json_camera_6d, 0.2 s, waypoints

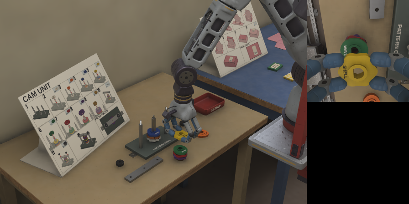R 97 123 1579, 0 87 49, -72 -34 61, 32, tips 18 -24 130, 18 23 130, -18 23 130, -18 -23 130. Base. Camera 1746, 1 -87 -49
{"arm": {"position": [0.097, 0.123, 1.579], "rotation": [-0.698, 0.351, -0.624, -0.716, -0.345, 0.607], "gripper": 0.032, "thumb": [0.018, -0.024, 0.130], "index": [0.018, 0.023, 0.130], "middle": [-0.018, 0.023, 0.130], "ring": [-0.018, -0.023, 0.130]}, "base": [0.000, 0.000, 0.000]}

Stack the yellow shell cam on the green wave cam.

{"arm": {"position": [0.102, 0.129, 1.578], "rotation": [-0.698, 0.349, -0.625, -0.716, -0.342, 0.609], "gripper": 0.016, "thumb": [0.018, -0.021, 0.129], "index": [0.018, 0.016, 0.127], "middle": [-0.018, 0.017, 0.127], "ring": [-0.018, -0.017, 0.127]}, "base": [0.000, 0.000, 0.000]}
